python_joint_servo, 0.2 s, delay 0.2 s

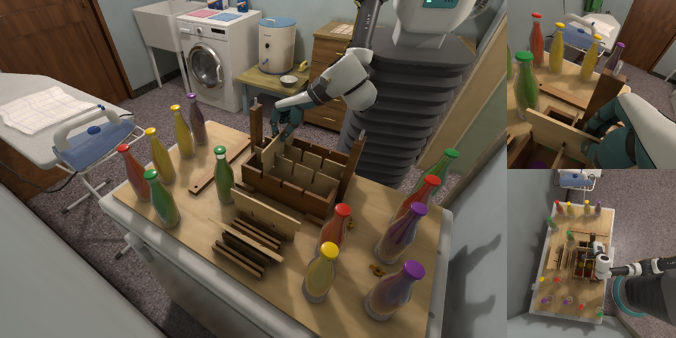R joints 24 2 89 -43 -103 99, 491 -373 1008, 30 -15 -94, -29 -95 5, 0, tips 15 39 123, 24 53 125, 5 53 124, -10 43 56, -22 42 51. Torso joints 448. Base. Camera 1038 -277 1425, -68 -22 -70, -28 96 -3
arm.servo_j([0.426, 0.035, 1.545, -0.755, -1.790, 1.723])
arm.gripper.move(0.000)
arm.move_thumb(0.015, 0.039, 0.123)
arm.move_index(0.024, 0.053, 0.125)
arm.move_middle(0.005, 0.053, 0.124)
arm.move_ring(-0.010, 0.043, 0.056)
arm.move_little(-0.022, 0.042, 0.051)
torso.move(0.448)
base.move(0.000, 0.000, 0.000)

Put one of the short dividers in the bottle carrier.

arm.servo_j([0.417, 0.035, 1.538, -0.751, -1.773, 1.740])
arm.move_thumb(0.021, 0.077, 0.101)
arm.move_index(0.018, 0.031, 0.113)
arm.move_middle(0.004, 0.034, 0.113)
arm.move_little(-0.021, 0.041, 0.052)
